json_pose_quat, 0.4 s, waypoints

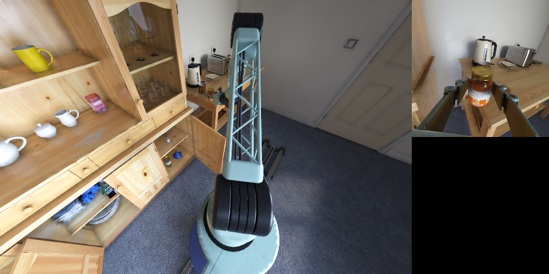R 700 -799 891, 83 -43 -35, -46 -89 0, 70. Camera 28 148 1584, 41 -53 -74, -79 -61 0
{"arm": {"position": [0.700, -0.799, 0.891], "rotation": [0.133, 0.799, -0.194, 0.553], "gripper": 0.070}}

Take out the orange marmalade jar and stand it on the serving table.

{"arm": {"position": [0.738, -0.962, 0.889], "rotation": [0.227, 0.753, -0.323, 0.526], "gripper": 0.061}}
